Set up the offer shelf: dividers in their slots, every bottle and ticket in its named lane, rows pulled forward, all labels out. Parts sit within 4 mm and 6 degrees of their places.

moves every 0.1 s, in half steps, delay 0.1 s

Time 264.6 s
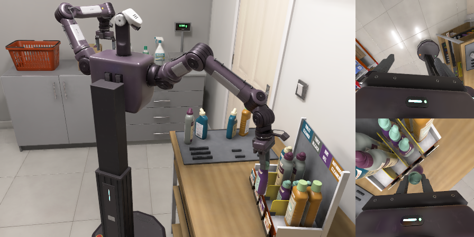C527 R597681496516598488439500421033e524580542 L385625727500600500593500463110e349559661

R498496496
hold
hold
hold
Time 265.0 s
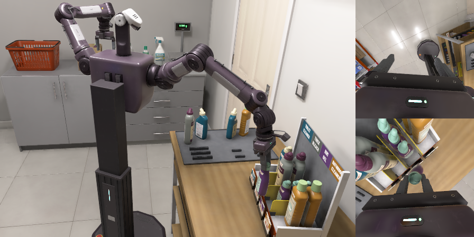C527 R597681495517598487438500421033e524580541 L384625727500600500593500463110e349559661

hold
R498498498
hold
R496498498
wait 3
R503498488500502500500
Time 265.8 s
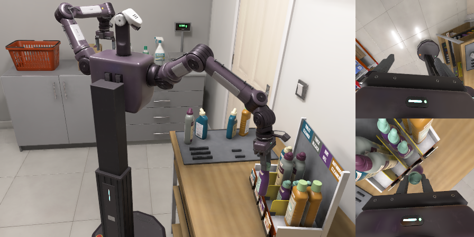C527 R597681495517598487438500421033e524581541 L385625727500600500593500463110e349559661

R509500475502504498500
R521508472502504498500
R529518473502504498500
R536532482 L498500498
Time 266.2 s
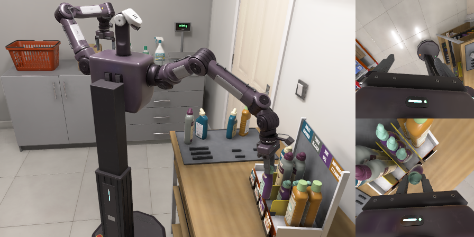C527 R601683490517598488436502423033e527584540 L384625727500600500593500463110e349559661

R535540492
R528540499
R518534500
R506528499
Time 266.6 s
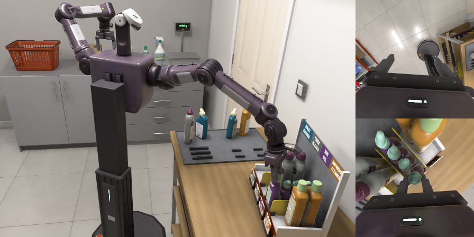C527 R609692488517598488436502423033e535595540 L385625727500600500593500463110e349559661

R500524498
R496518498
R496512500
R498506500
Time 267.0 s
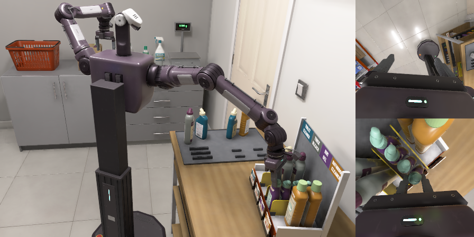C527 R610697488517598488436502423033e537600540 L384625727500600500593500463110e349559661

hold
R498500500
hold
hold
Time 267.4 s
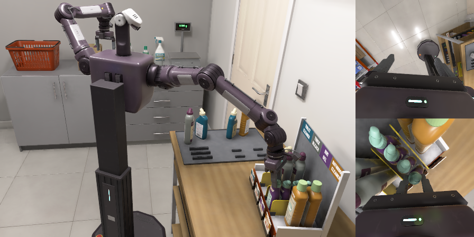C527 R610697488518598488436502423033e537600540 L384625727500600500593500463110e349559661

hold
hold
hold
R498498498
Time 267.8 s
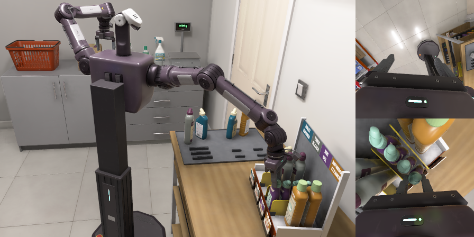C527 R610698488517598488436502423033e537600540 L385625727500600500593500463110e349559661

hold
hold
hold
R496498498500500500528
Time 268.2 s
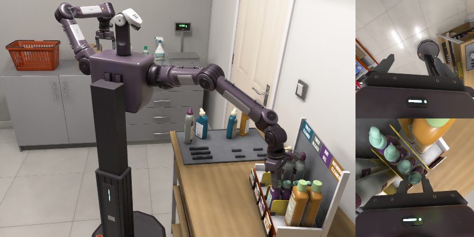C527 R610698488517598488436502423033e537600540 L385625727500600500593500463110e349559661

hold
hold
hold
hold
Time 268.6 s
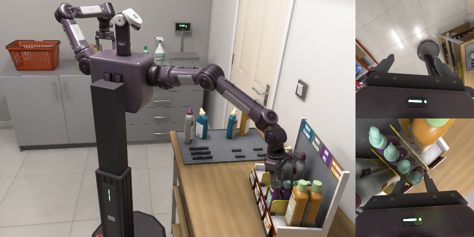C527 R610698488517598488436502423056e537600540 L385625727500600500593500463110e349559661

hold
R498496500
R498486500
R496472498
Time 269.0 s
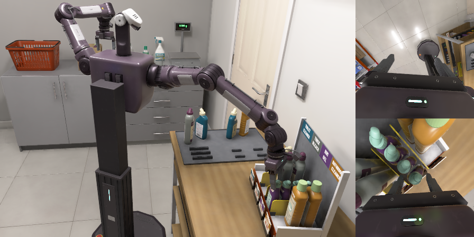C527 R610697488517598488436502423061e537600540 L385625727500600500593500463110e349559661

R496456498
R496448500
R492450505500498500500
R489460513502494500500
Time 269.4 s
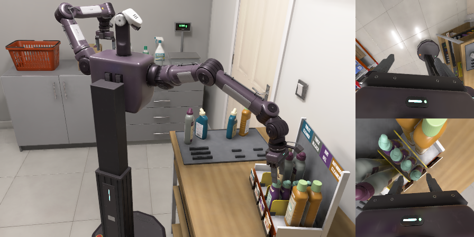C527 R610688488517598488436502423061e536595541 L385625727500600500593500463110e349559661

R485478532502488502500
R479496551502482504500
R474504573503474506500
R471506590503468506500
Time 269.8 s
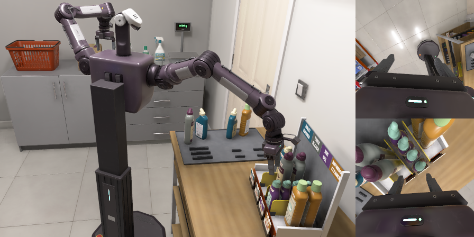C527 R606684497516598491445502417061e532587542 L385625727500600500593500463110e349559661

R470506598502466504500
R471506600502464504500
R471508600502464504500
R471508600502464504500
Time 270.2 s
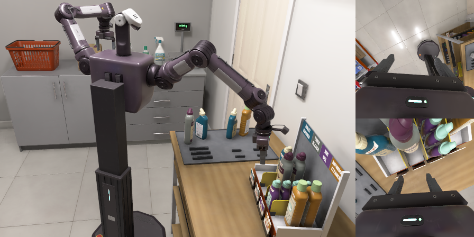C527 R600686519515599496469501405061e527578546 L384625727500600500593500463110e349559661

R469508600500464504500
R469506600500464504500
R467504600502464504500
R465504600502464504500
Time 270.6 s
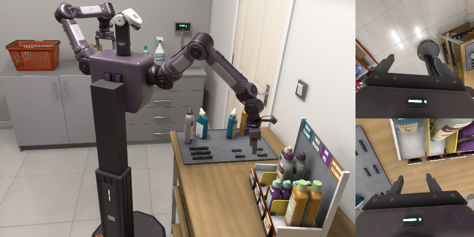C527 R594688542512599500496501400061e525571551 L385625727500600500593500463110e349559661

R462502597500464504500e494482517
R460500595498464502500
R458498595500464502500
R456496595500464504500
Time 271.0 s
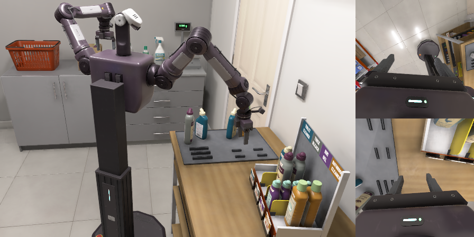C527 R586688564510600503524500403061e523566555 L385625727500600500593500463110e349559660

R456496593500464504500e497494508
R454496593498464502500e499508488
R454494593498464502500e505524471
R452494594500464504500e518538464
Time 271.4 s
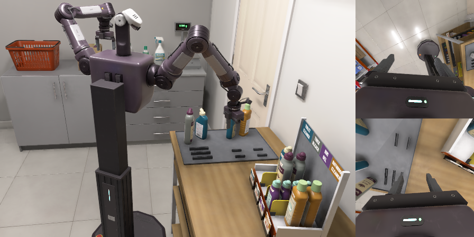C527 R576688585506600504550500413061e522565556 L385625727500600500593500463110e349559660

R454496593500464504500e533548466
R456494593498464502500e543544487
R454494595498464502500e550530515
R454494595498464502500
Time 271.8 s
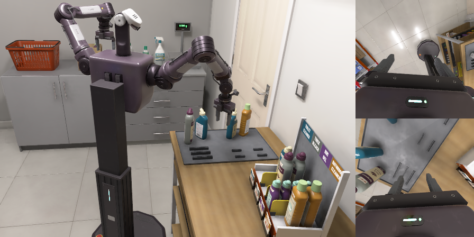C527 R567687606503600504572500431061e528574551 L384625727500600500593500463110e349559660

R452496596498464502500
R452494596498464502500
R454494593498464500500e561530562
R454494593498464500500e557524576
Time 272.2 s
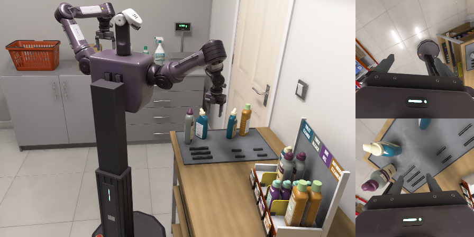C527 R557686628501600503588500453061e541579559 L385625727500600500593500463110e349559660

R456494593498464500500e550518587
R457492589498466500500e536506591
R462492579500472502500e517490587
R469494564500478502500e504482574
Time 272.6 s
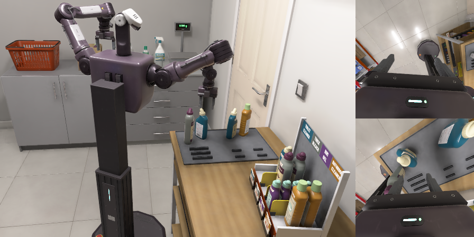C527 R548685647500600500597500478061e551583577 L385625727500600500593500463110e349559660

R476496541500484500500
R484496522500490500500
R495496509
R498498500502498500500
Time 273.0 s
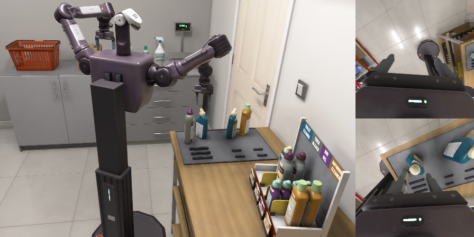C527 R544684656500600499599500488061e551579589 L384625727500600500593500463110e349559660

hold
hold
hold
hold
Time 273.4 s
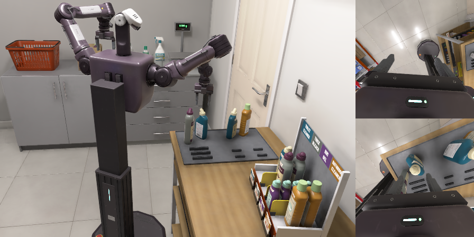C527 R544684656500600500599500489061e551579590 L384625727500600500593500463110e349559660

R500498498
hold
hold
R500500496
R500510496
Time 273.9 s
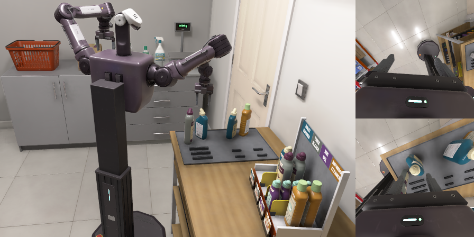C527 R544684656500600500599500489061e551579589 L384625727500600500593500463110e349559660

R500524498
R500538498
R500548496
R498550496
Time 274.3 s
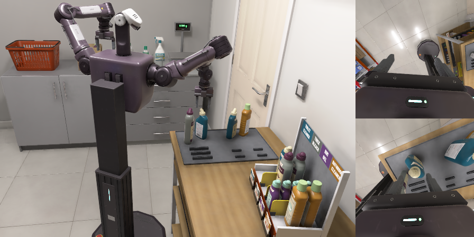C527 R544691656500600500599500489061e552581592 L384625727500600500593500463110e349559660

R498544498
R500532498
R498522498
R498510498
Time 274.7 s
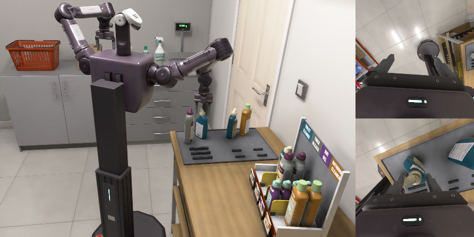C527 R544700656500600500599500489061e554584596 L384625727500600500593500463110e349559660

hold
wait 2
R498498496500500500471
hold
hold
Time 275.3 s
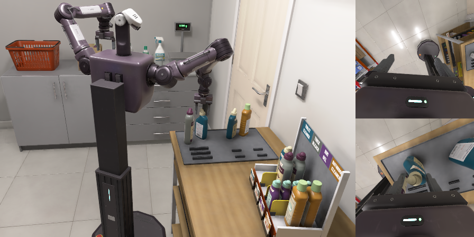C527 R544701656500600500599500489061e555585597 L384625727500600500593500463110e349559660

hold
hold
hold
R498498498
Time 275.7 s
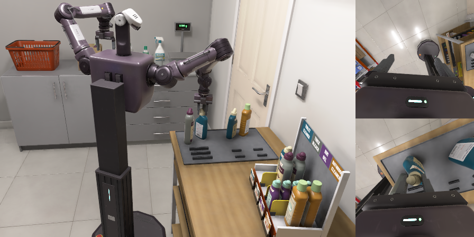C527 R544700656500600500599500489036e554585597 L384625727500600500593500463110e349559660

R498486498
R498472498
R500456498
R501446492500504500500
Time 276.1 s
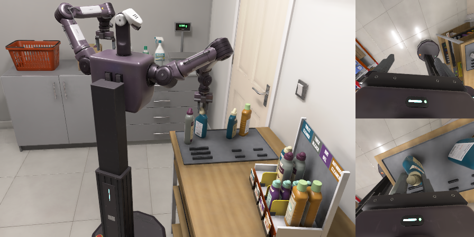C527 R544697656500600500599500489035e554584596 L385625727500600500593500463110e349559660

R506458483500514500500
R513478472500524500500
R520490464500530500500
R526490461500536500500
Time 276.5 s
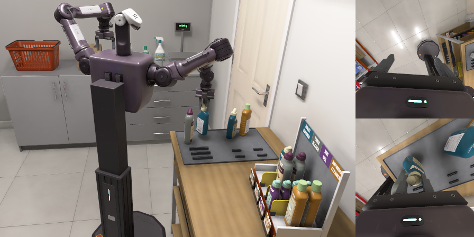C527 R546690652499600500597501476035e553583588 L384625727500600500593500463110e349559660

R526490457500538500500
R525490455500538498500
R523488455500538498500
R524486457500536500500
